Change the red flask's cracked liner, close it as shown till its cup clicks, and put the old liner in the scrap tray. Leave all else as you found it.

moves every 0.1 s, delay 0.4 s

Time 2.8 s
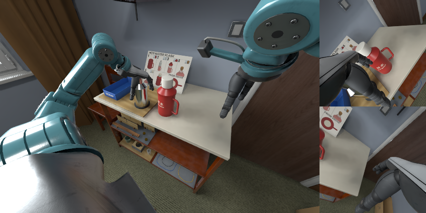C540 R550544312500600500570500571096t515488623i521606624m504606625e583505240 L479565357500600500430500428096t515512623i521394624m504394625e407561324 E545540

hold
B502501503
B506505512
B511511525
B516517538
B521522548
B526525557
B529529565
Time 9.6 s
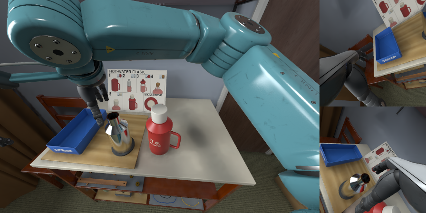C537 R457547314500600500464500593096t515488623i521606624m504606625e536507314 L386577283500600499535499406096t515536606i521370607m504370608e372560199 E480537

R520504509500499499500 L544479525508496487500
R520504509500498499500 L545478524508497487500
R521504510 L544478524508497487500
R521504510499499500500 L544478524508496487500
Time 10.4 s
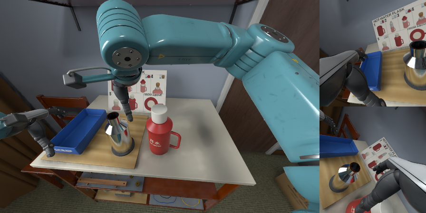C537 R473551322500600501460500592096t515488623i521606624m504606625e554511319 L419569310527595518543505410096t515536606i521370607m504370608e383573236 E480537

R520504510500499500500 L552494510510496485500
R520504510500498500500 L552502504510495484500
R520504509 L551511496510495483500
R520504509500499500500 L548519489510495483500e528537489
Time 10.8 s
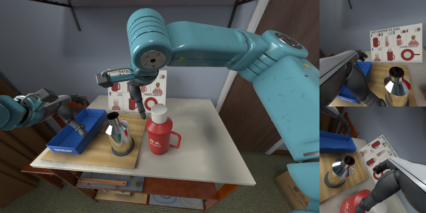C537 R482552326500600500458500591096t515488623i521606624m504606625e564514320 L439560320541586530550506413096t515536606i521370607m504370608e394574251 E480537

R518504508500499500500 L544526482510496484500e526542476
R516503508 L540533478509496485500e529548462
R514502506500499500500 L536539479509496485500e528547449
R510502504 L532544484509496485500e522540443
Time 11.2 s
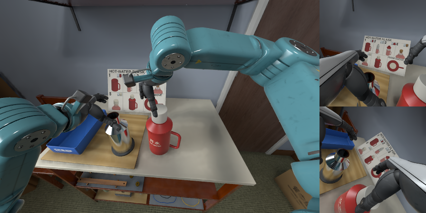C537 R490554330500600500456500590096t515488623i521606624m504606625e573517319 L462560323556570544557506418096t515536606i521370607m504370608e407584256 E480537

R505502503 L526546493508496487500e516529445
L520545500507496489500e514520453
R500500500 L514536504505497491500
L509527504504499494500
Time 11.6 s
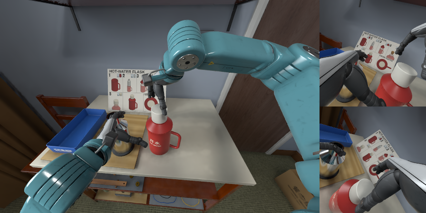C537 R498555333500600500455500589096t515488623i521606624m504606625e582520318 L481574315568546558564503423096t515536606i521370607m504370608e421606236 E480537

L504515504
R500500500 L501506502501500499500
hold
hold
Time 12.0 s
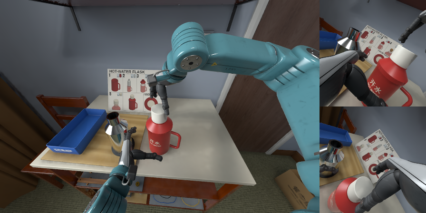C537 R499556334500600500455500589096t515488623i521606624m504606625e582520318 L489590315570530565568500426096t515536606i521370607m504370608e426612221 E480537

R500511500t500502501i500498501m500498500 L501504518t500498502i500502502m500502502
R499522500t500507501i500493501m500492500 L504508536t500492507i500508507m500508507e507496526
R500527500t500511501i500489501m500488500 L510509539t500488510i500512510m500512510e513496529
R500524500t500512501i500487500m500488500 L515509531i500513510m500512510e517497523
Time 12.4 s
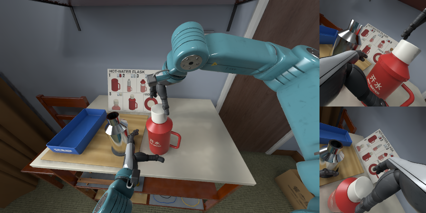C537 R499556334500600500455500589096t515488623i521606624m504606625e583520318 L490593316571528565568500426096t515536606i521370607m504370608e427612220 E480537

R500516499t500512500i500489500m500488500 L516507520t501492506i500513509m500513509e517498516
R500509499t500512500i500489500m500488500 L513505513t501495503i500514508m500513507e513498510
R500503500t500511500i500488500m500488500 L507503507t500496502i500513506m500514505e508499505
R501500501t500512500i500488500m500488500 L503501503t500504499i500513505m500513503e504499503
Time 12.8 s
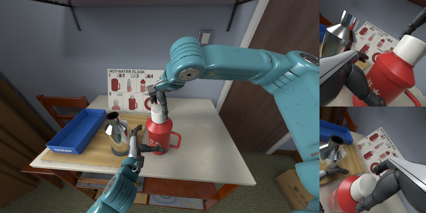C537 R499563334500600500455500589090t515494624i521598626m504599625e583524318 L492595326571528565568500426096t515530612i521376613m504376614e430611227 E480537

R502500502t500499500i500493500m500488500 L501500501t500510493i500510502m500511501e502500501
Rt500506500i500497500m500500499 Li500496499e501500501
R502500501t501521498i499491499m500498499 Lt500503497i500502500m500501500
R502500501t502535495i499485498m500496498 Lt500483508i500509502m500503501
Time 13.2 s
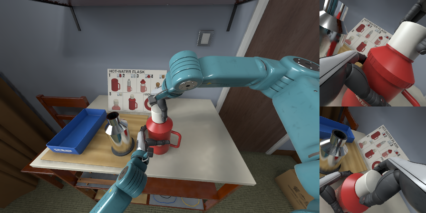C537 R499567333500600500455500589062t515508624i521584626m504585625e583526319 L497598333571528565568500426096t516522618i521393623m504392624e435611232 E480537

Rt502536494i499482497m500492498 L500502500t500472512i499520504m500508501
Rt503535493i499479496m500489498 L500504500t501467511i499523503m500512501
L500505500t500473507i499524502m500513500
R500499501 L501506500i499525502m500513500
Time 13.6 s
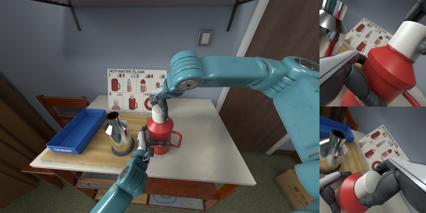C537 R499567334500600500455500589059t515508624i521581626m504582625e584526318 L497598333571528565568500426096t515530612i521397625m504400625e435611233 E480537

R500496501 L501506500t498479504
R500492501 Lm500514500
R500486501
R500484500
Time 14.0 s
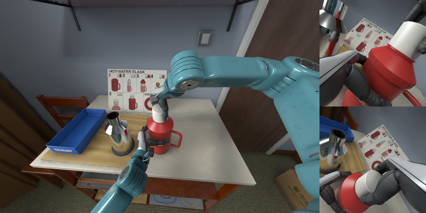C537 R499567334500600500455500589057t515509624i521581625m504581625e584526319 L497598333571527565568501426096t517517620i522400626m504401626e435611232 E480537

R500479500 Lt496482502i498527502
R500475501
R505474506
R511477511 Lt495483502
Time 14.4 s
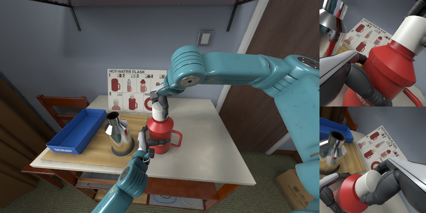C537 R500563334500600500455500589057t515510624i521582625m503581625e584524318 L498598333571527565567502426096t518515622i522399625m505400625e436611232 E480537

R521486520e516498492
R529496528e524505490
R535504533e527511489 Lt495484502i498529503m499516501
R537510535e527514489
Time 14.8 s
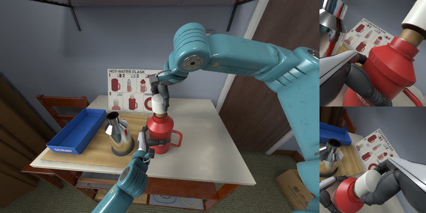C537 R500555335500600500455500589057t515510624i521582625m503581625e584521317 L498598333571527565567501426096t518514622i522399625m505399625e436611232 E480537

R537517536 Lt494485502
R535524534
R531533530
R526541525
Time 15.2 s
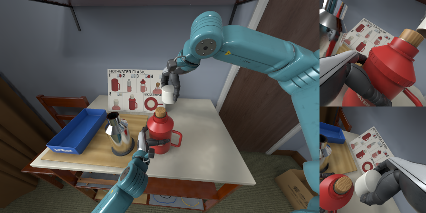C537 R511552345500600500455500589057t515510624i521582625m503581625e593522314 L498598333571527565567501426096t517515622i522399625m505399625e436611232 E480537

R520548519
R514552514
R508554508 Lt496485502i498530502
R504555504
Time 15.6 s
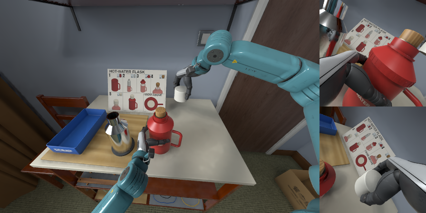C537 R525561359500600500454500589057t515510624i521582625m503581625e602530309 L498598333571527565568501426096t517515622i522399625m505399626e436611232 E480537

R502555502e500514500
R501555501 Li498528502m500516500
R500552500
R500547500 Li498530502
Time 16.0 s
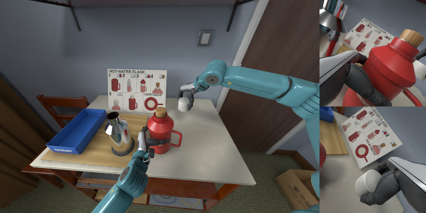C537 R532582366500600500454500589057t515510624i521582625m503581625e606538307 L498598333571527565568501426096t516515622i522399625m505399626e436611232 E480537

R500537500
R499528500
R500516501t502533493i500477496m501489498
R500508501
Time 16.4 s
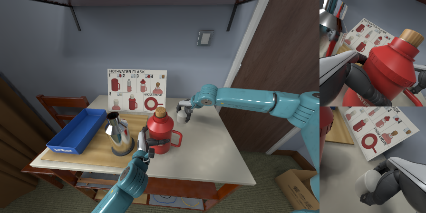C537 R532605366500600500455500589057t515510624i521582625m503581625e606545307 L498598333571527565568501426096t517515622i523399625m506400626e436611232 E480537

hold
hold
R500501500
hold
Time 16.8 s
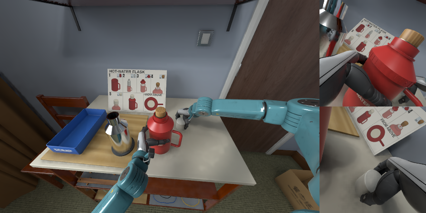C537 R532617366500600500455500589057t515510624i521582625m503581625e604549308 L498598333571527565568501426096t517515622i523399625m506400626e436611232 E480537

hold
Rt501517498i499488499m500494499
Rt500499500i500499500m500499500 Lt496484502
Ri500501500m500501500
Rt500499500i500502500m500502500
Rt500499500i500503500m500503500
R500499501500499500500t500499500i500503500m500503500
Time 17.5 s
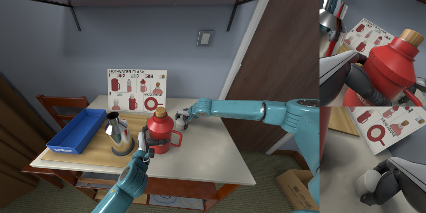C537 R532618366500600500455500589057t515510624i522582626m504581625e604549308 L498598333571527565568501426096t517515622i523399625m506400626e436611232 E480537

R500488501t500493500i500508500m500508500
R500475501500500500500t501493500i500508500m500509500
R500462500t501495500
R500453500i499502500
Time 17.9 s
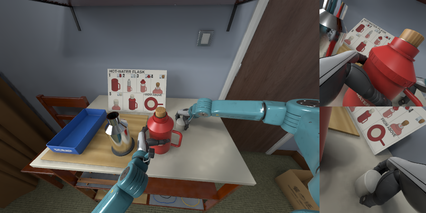C537 R532618366500600500454500589063t514506624i522585626m504584625e604549308 L498598333571527565568501426096t517515622i523399625m506400626e436611232 E480537

R500447501500499500500e504479498
R500447501
R498447499499498499500
R496448496
